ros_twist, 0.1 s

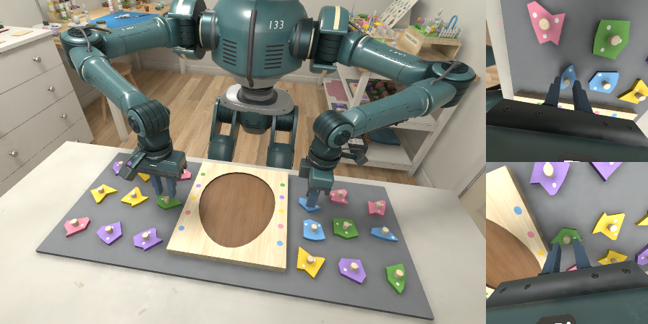R 490 -141 56, -1 -1 -100, -1 -100 1, 24. L 420 217 45, 0 0 -100, 100 1 0, 24. Base. Camera 885 113 529, -75 -12 -65, -19 98 4

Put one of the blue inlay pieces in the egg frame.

right_twist: {linear: {x: 0.000, y: 0.000, z: 0.000}, angular: {x: 0.00, y: 0.00, z: 0.00}}
right_gripper: {position: 0.024}
left_twist: {linear: {x: 0.000, y: 0.000, z: -0.030}, angular: {x: 0.00, y: 0.00, z: 0.00}}
left_gripper: {position: 0.024}
cmd_vel: {linear: {x: 0.000, y: 0.000}, angular: {z: 0.00}}
